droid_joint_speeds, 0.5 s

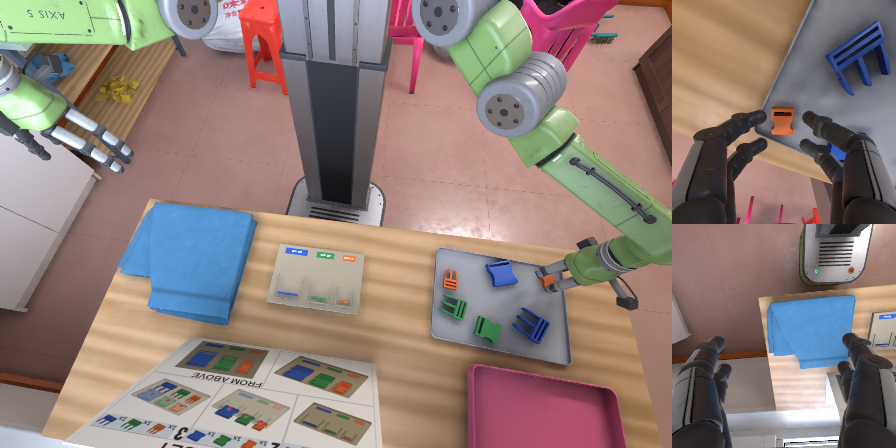R joints 32 -43 93 67 106 164 -16, 358 -368 298, 0 0 -100, 0 100 0, 126, tips 18 -74 147, 18 74 147, -18 74 147, -18 -74 147. L joints 58 13 34 34 29 -97 87, 331 607 50, -1 0 -100, 44 -90 0, 39, tips 18 28 147, 18 -27 146, -18 -27 146, -18 27 146. Torso joints 834. Base. Camera 603 161 733, -41 -10 -91, -21 98 -2

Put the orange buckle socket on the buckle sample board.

[0.00, 0.00, 0.00, 0.00, 0.00, 0.00, 0.00, 0.00, 0.000, 0.000, 0.000, 0.000, 0.000, 0.000, 0.000, 0.000, 0.000, 0.000, 0.000, 0.000, 0.00, 0.00, -0.01, 0.00, 0.00, 0.01, -0.01, 0.69, 0.000, 0.000, 0.000, 0.000, 0.000, 0.000, 0.000, 0.000, 0.000, 0.000, 0.000, 0.000, 0.000, 0.000, 0.000, 0.000]
